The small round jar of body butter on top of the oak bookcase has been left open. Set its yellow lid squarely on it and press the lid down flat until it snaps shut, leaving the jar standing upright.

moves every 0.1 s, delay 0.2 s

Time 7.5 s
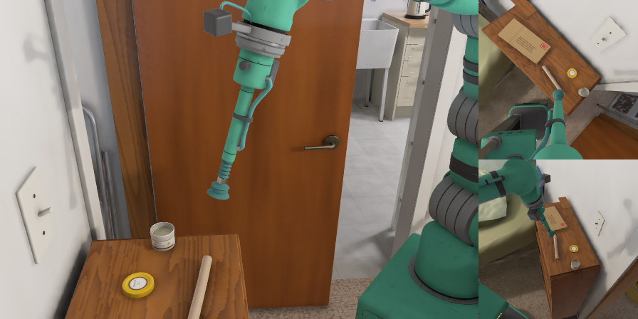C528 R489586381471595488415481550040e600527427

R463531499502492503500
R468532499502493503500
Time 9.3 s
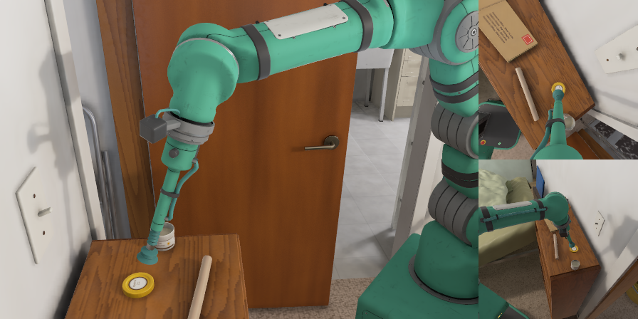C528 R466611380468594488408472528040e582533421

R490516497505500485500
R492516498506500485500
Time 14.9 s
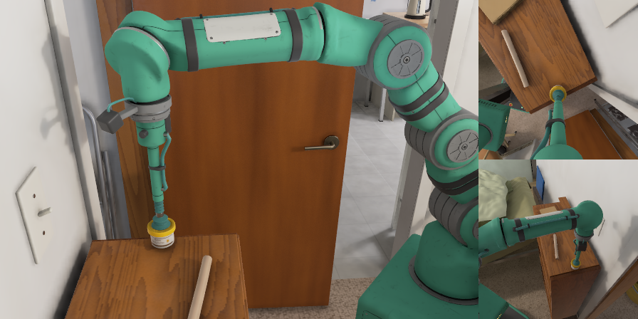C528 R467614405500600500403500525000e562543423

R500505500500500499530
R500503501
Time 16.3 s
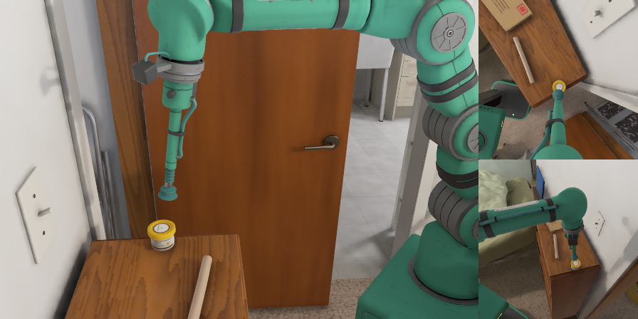C528 R473597406482598497405483526040e578534426

R515488503498500508500
R507495502
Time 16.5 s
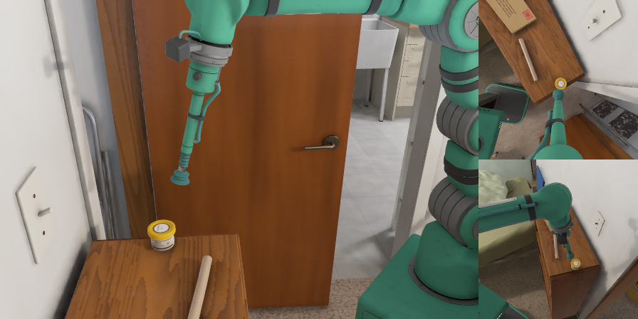C528 R479590407471596495407473527040e595528429

hold
R500499501500500500500
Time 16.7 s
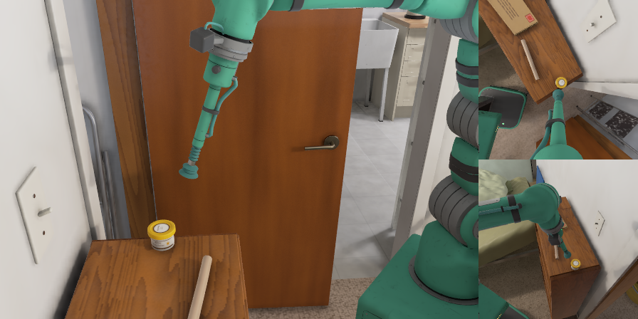C528 R481589408468594494408471527040e599527430

hold
hold
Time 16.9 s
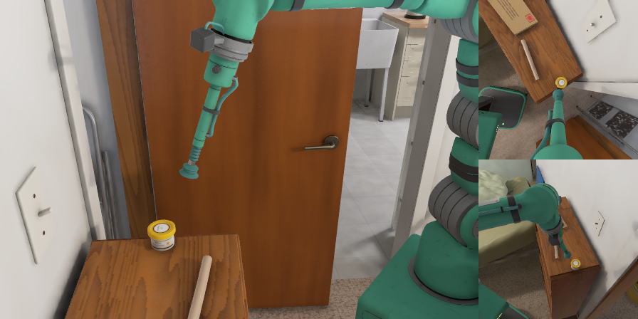C528 R481589408468595494408471527040e599527430

hold
hold
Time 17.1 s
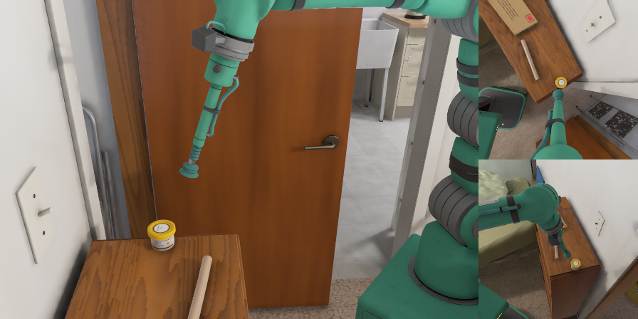C528 R481589408468594494408471527040e599527430

hold
hold
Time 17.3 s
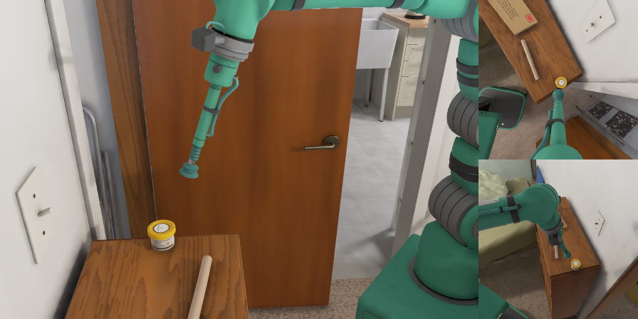C528 R481589408468595494408471527040e599527430

hold
hold
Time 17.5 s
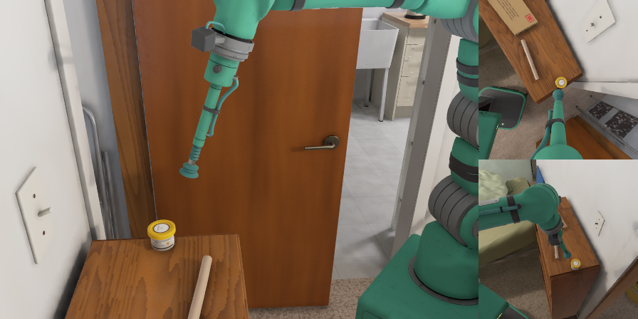C528 R481589408468595494408471527040e599527430

hold
hold
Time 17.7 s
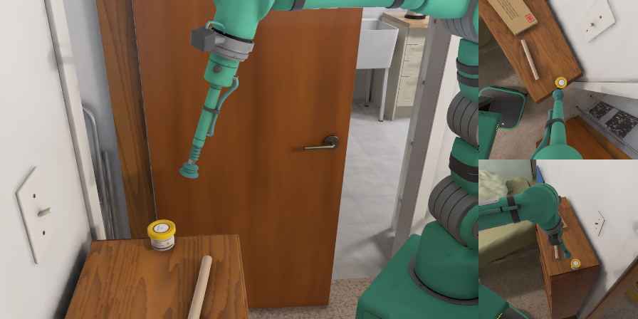C528 R481589408468595494408471527040e599527430

done
